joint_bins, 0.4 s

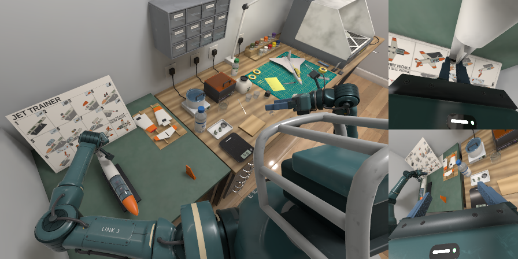R joints 55 42 -11 126 -94 90 38, 429 -145 1109, 48 70 -53, 56 -71 -43, 110. L joints 94 78 -105 81 -110 55 -133, 522 595 858, 45 30 -84, -57 82 -1, 15. Torso joints 310. Base. Camera -6 246 1582, 61 -13 -78, -18 -98 2

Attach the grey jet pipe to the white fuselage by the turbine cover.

128 128 128 128 128 128 128 255 127 136 128 140 118 117 129 1 128 128 128 128
